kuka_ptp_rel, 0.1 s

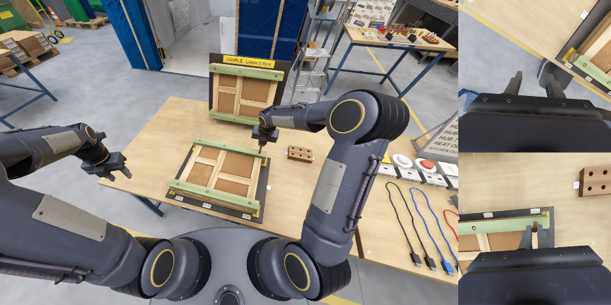R joints -13 39 -5 93 -33 42 45, 557 -163 179, 25 -5 -97, -26 -97 -1, 11. L joints -6 8 -40 108 -14 55 -14, 341 422 232, 0 0 -100, 20 -98 0, 51. Torso joints 587. Base. Head 0 53. Camera 47 1 773, 61 0 -80, 0 -100 0

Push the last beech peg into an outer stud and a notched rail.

R: PTP_REL {A1 0.41, A2 0.77, A3 0.11, A4 0.34, A5 -0.75, A6 -1.05, A7 0.72}
R: GRIP(5.8)
L: PTP_REL {A1 0.03, A2 0.05, A3 0.00, A4 0.03, A5 0.03, A6 -0.08, A7 -0.02}
